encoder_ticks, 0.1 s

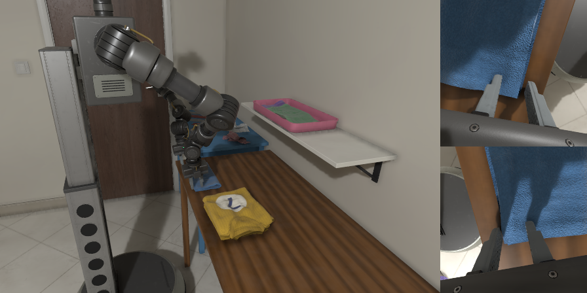R joints 59 8 -125 90 -36 -36 75, 357 -45 22, 13 17 -98, 99 -5 12, 34. L joints 49 32 -105 95 -38 -35 42, 372 172 23, 11 -18 -98, -99 6 -12, 34. Torso joints 922. Base. Camera 19 -1168 699, 35 86 -38, 93 -37 1
2714,2142,629,3067,1633,1643,2899,34,2601,2414,852,3124,1620,1648,2524,34,922,0,0,2048

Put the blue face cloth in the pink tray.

2708,2139,628,3054,1640,1648,2892,34,2596,2409,852,3111,1628,1652,2516,34,922,0,0,2048
